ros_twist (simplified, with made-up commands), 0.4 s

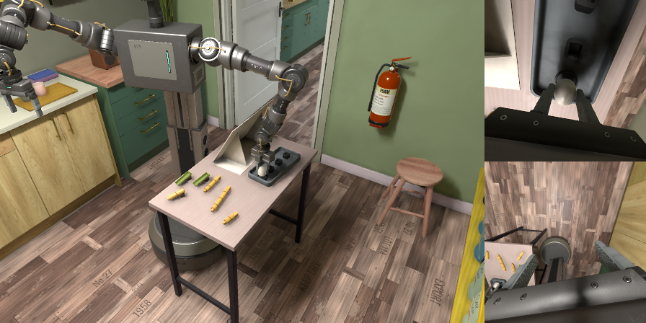R 577 -306 517, 0 0 -100, 0 -100 0, 110. L 123 509 59, 0 -1 -100, 40 92 0, 40. Base. Camera 1463 804 1134, -77 -23 -60, -28 96 -1

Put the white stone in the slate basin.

right_twist: {linear: {x: 0.000, y: 0.000, z: 0.000}, angular: {x: 0.00, y: 0.00, z: 0.00}}
right_gripper: {position: 0.110}
left_twist: {linear: {x: -0.004, y: 0.004, z: -0.005}, angular: {x: 0.00, y: 0.00, z: 0.02}}
left_gripper: {position: 0.031}
cmd_vel: {linear: {x: 0.000, y: 0.000}, angular: {z: 0.000}}
